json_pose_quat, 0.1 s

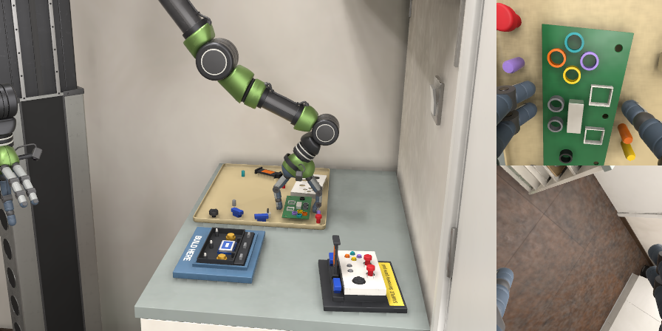R 310 -220 1003, 58 -1 -82, 82 0 58, 126, tips 0 -75 146, 12 74 147, -12 74 147. L 412 516 853, 0 1 -100, -74 -67 0, 83, tips 0 51 146, 12 -50 147, -12 -49 147. Base. Camera 1600 -653 1534, -73 61 -32, 64 77 0
{"right": {"position": [0.310, -0.220, 1.003], "rotation": [0.216, 0.675, 0.673, 0.213], "gripper": 0.126, "thumb": [0.000, -0.075, 0.146], "index": [0.012, 0.074, 0.147], "middle": [-0.012, 0.074, 0.147]}, "left": {"position": [0.412, 0.516, 0.853], "rotation": [0.003, -0.913, 0.407, 0.001], "gripper": 0.083, "thumb": [0.000, 0.051, 0.146], "index": [0.012, -0.050, 0.147], "middle": [-0.012, -0.049, 0.147]}, "base": [0.000, 0.000, 0.000]}

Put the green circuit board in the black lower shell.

{"left": {"position": [0.412, 0.516, 0.849], "rotation": [0.004, -0.913, 0.407, 0.001], "gripper": 0.084, "middle": [-0.012, -0.050, 0.147]}}
